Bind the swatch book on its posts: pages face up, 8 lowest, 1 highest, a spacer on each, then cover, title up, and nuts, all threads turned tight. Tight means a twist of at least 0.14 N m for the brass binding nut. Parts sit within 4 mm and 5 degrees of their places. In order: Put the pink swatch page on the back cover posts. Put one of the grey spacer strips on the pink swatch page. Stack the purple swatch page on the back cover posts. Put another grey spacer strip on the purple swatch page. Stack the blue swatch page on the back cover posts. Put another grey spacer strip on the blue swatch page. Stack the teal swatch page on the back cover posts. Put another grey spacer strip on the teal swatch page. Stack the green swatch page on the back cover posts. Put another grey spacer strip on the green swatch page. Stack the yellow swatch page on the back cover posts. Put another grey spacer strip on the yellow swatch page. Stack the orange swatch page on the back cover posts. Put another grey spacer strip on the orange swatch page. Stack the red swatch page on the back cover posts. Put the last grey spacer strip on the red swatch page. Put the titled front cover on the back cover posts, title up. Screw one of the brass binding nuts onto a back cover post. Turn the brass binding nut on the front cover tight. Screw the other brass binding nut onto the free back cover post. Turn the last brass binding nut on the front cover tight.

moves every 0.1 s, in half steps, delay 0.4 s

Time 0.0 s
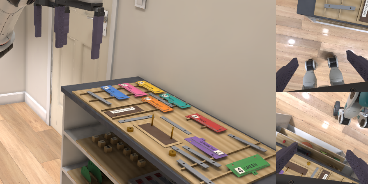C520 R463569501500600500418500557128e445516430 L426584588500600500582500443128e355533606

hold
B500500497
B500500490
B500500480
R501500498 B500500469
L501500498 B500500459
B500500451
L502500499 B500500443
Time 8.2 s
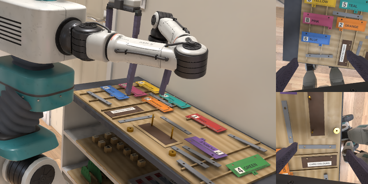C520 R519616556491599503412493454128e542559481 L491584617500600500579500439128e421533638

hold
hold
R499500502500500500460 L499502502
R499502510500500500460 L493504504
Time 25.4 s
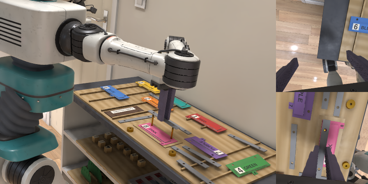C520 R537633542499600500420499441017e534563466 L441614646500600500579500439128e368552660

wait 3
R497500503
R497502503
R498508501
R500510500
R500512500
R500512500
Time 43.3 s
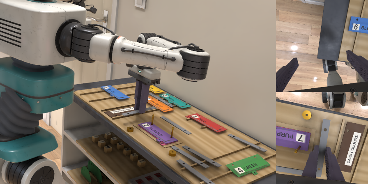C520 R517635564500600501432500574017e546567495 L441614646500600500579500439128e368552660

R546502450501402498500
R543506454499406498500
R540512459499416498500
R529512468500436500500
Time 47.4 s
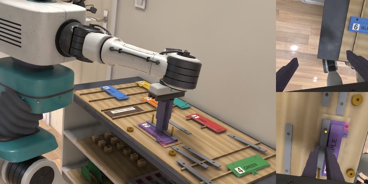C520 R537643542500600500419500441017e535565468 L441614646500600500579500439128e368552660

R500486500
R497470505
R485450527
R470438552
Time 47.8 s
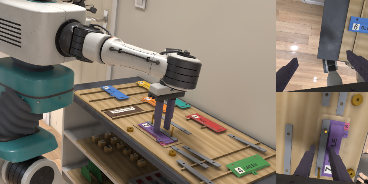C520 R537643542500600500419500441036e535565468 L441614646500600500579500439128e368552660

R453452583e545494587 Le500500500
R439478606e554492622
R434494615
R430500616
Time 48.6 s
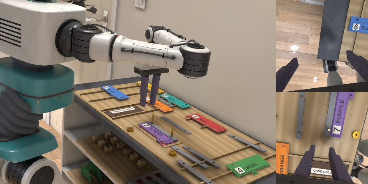C520 R521630569500600499419500441036e546564495 L441614646500600500579500439128e368552660

R431512620
R432524616
R438536608
R446542595
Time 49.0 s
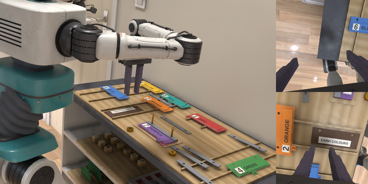C520 R506630595500600499419499441036e546564528 L441614646500600500579500439128e368552660

R465534563
R486520529
R499510510
hold
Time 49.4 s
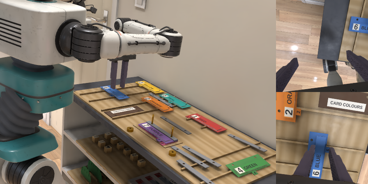C520 R491636619500600499419499441036e534567555 L441614646500600500579500439128e368552660

hold
hold
hold
R500506500
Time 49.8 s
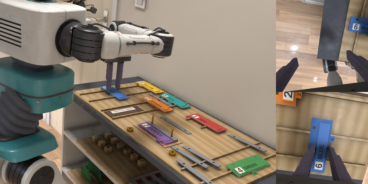C520 R487640625500600500419500441036e528570562 L441614646500600500579500439128e368552660

R500512500e500498500
R502516501
R502514501
R500512500
R500508500
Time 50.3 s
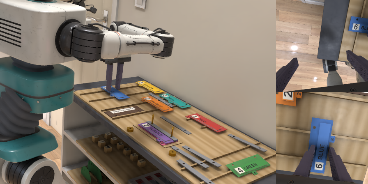C520 R488641625500600500419500441036e528570562 L441614646500600500579500439128e368552660

hold
hold
hold
R500500500500500500486
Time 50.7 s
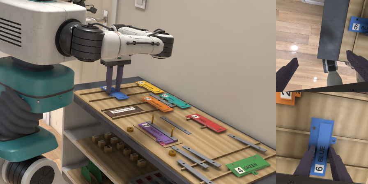C520 R488644626500600500420500441036e528571562 L441614646500600500579500439128e368552660

hold
hold
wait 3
R501492498500500500492
R501478496
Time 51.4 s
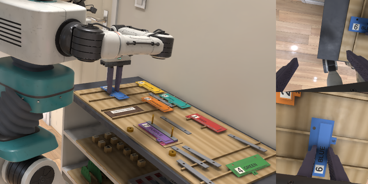C520 R488644626500600500420500441027e528571562 L441614646500600500579500439128e368552660

R512458478
R527438447
R543440416
R554464392
R559486381e558488383
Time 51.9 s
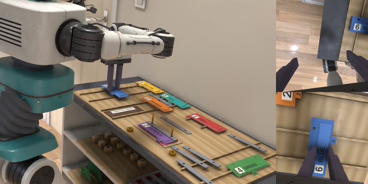C520 R488641625500600500420500441027e528570562 L441614646500600500579500439128e368552660

R558498377e545492378
R558500377e535498369
R560502377e523498359
R560502377
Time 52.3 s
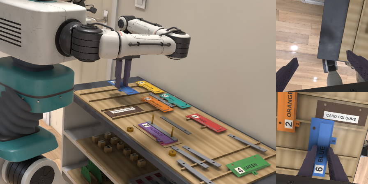C520 R498630605500600501419501441027e539565546 L441614646500600500579500439128e368552660

R560500377
R560502377
R560504377
R556506383
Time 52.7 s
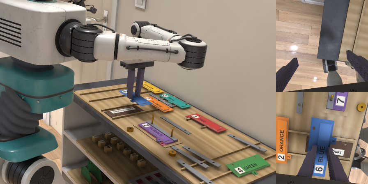C520 R511630579500600501419500441027e548564516 L441614646500600500579500439128e368552660

R551510396
R537510423
R520508458
R508506486
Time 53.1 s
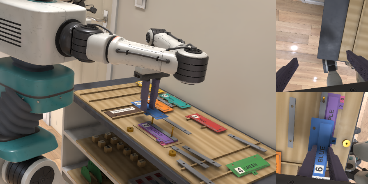C520 R525631552499600501419500441027e542564482 L441614646500600500579500439128e368552660

R503502497
hold
hold
hold
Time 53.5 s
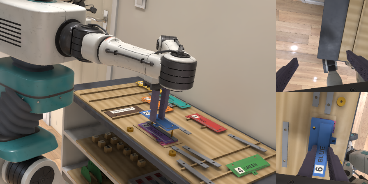C520 R531633538500600500420500441027e532563463 L441614646500600500579500439128e368552660

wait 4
R499500502
R499504502498500499500
R500508500
R500510500
R500512500
R500512500
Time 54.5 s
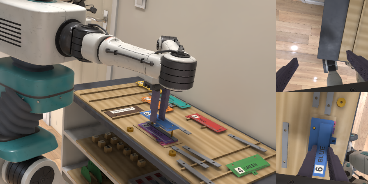C520 R531633538500600500419500441027e532563463 L441614646500600500579500439128e368552660

R500510500
R500510500
R500512500
R500512500
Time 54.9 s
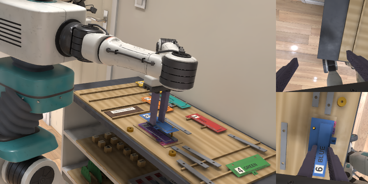C520 R531635538500600499419499441027e532564464 L441614646500600500579500439128e368552660

R500510500
R500510500
R500512500
R500512500
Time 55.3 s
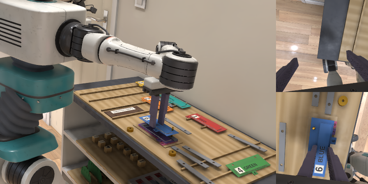C520 R531638538500600499420499441027e532564464 L441614646500600500579500439128e368552660

R500510500
R500510500
R500512500
R500510500
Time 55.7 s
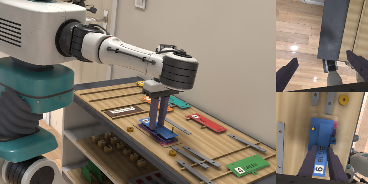C520 R531640538500600499420499441027e532564464 L441614646500600500579500439128e368552660

R500506500
hold
hold
R500500500500500500510
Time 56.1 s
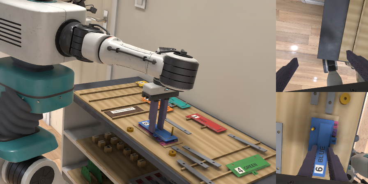C520 R531643538500600499420499441027e533564464 L441614646500600500579500439128e368552660

R500500500500500500508
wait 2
R500498500
R500486500
R501470498
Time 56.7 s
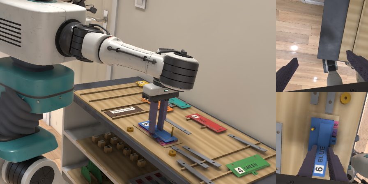C520 R531643538500600499420500441035e533564464 L441614646500600500579500439128e368552660

R507452489
R519438474501500498500
R542454443499500498500e460498454
R563482413496500499500e444502439
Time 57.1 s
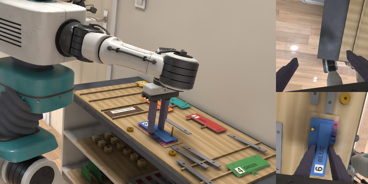C520 R531642538500600499420500441035e533564464 L441614646500600500579500439128e368552660

R574508394494500498500e435500439
R577524390495500497500e437496448
R570536401495500495500e452494464
R559542418e468494479
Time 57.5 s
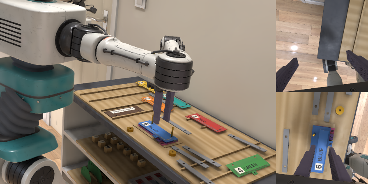C520 R536631532501600499420501441035e527563458 L441614646500600500579500439128e368553660

R536534452497500497500e483496487
R514520479
R503508497
hold
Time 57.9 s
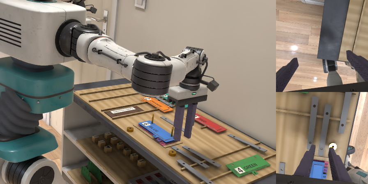C520 R552635509503600496419500441035e514562446 L441614646500600500579500439128e368552660

hold
hold
hold
R500500500500500500491
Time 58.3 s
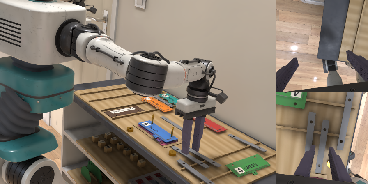C520 R557640502504600495419500441035e512562445 L441614646500600500579500439128e368552660

hold
hold
hold
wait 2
R500502500
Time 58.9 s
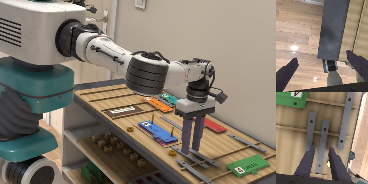C520 R557640503504600495419500441035e512562445 L441614646500600500579500439128e368552660

R500510500
R500516500
R500520500
R500518500
R500512500
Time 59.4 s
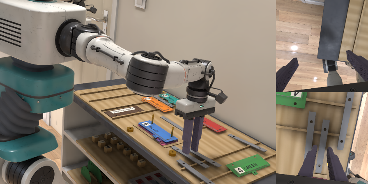C520 R557641502504600495419500441026e512562445 L441614646500600500579500439128e368552660

R500506500
hold
hold
R500500500500500500486
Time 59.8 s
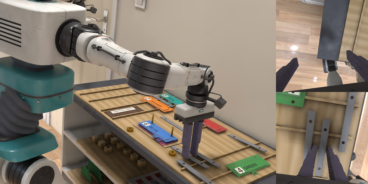C520 R557645502504600495419500441026e513562446 L441614646500600500579500439128e368552660

hold
hold
hold
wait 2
R500498500
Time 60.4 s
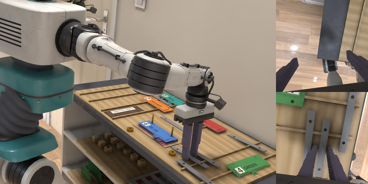C520 R557645502504600495419500441026e513562446 L441614646500600500579500439128e368552660

R500486500500500500492
R500468500
R496444507
R491428518
R474444549501500502500e521506514
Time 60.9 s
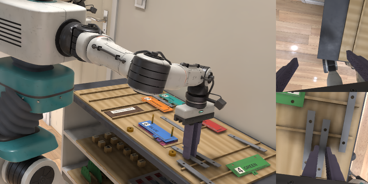C520 R557645502504600495419500441017e513562446 L441614646500600500579500439128e368552660

R458470586503500503500e546510531
R447490612503500503500e564508548
R441502621505500505500
R442510615507500506500
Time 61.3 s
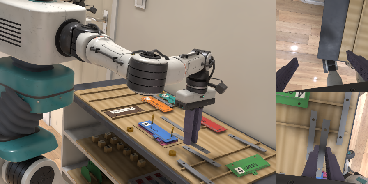C520 R556632506504600495419501441017e512561445 L441614646500600500579500439128e368552660

R450516601
R466516565503500503500
R485510533
hold
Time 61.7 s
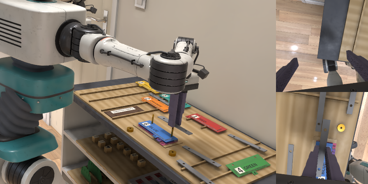C520 R544630530501600498419500441017e525563456 L441614646500600500579500439128e368552660

R499502502
hold
hold
hold
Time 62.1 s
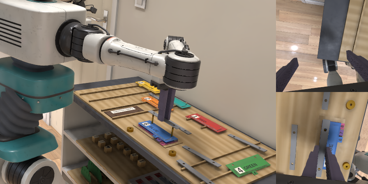C520 R537633542500600500419500441017e535564467 L441614646500600500579500439128e368552660

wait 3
R498500501
R498502501
R499506502
R500510500
R500512500
R500512500
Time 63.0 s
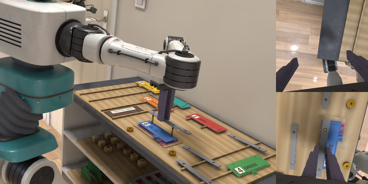C520 R537633542500600500419500441017e535564467 L441614646500600500579500439128e368552660

R500512500
R500510500
R500510500
R500512500
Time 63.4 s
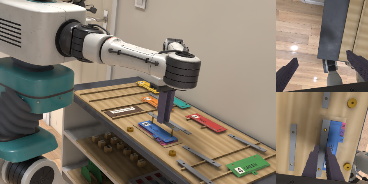C520 R537635542500600500419500441017e535564468 L441614646500600500579500439128e368552660

R500512500
R500510500
R500510500
R500512500
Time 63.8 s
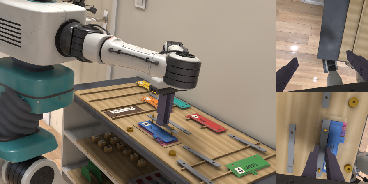C520 R537638542500600500419500441017e535564468 L441614646500600500579500439128e368552660

R500512500
R500510500
R500506500
hold
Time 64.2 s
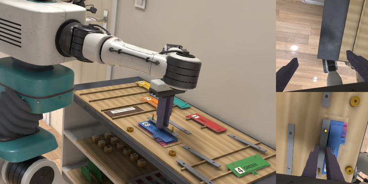C520 R537640542500600500419500441017e535565468 L441614646500600500579500439128e368552660

hold
R500500500500500500519
hold
hold
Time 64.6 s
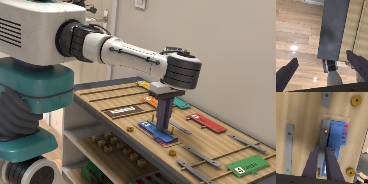C520 R537642542500600500419500441017e535565468 L441614646500600500579500439128e368552660

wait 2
R499490502
R500476506
R506456531
R517442560
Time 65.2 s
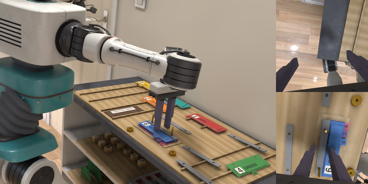C520 R537642542500600500419500441036e535565468 L441614646500600500579500439128e368552660

R523454593500500500500e547496589
R527478615e549496612
R529496624e539498624
R529500626
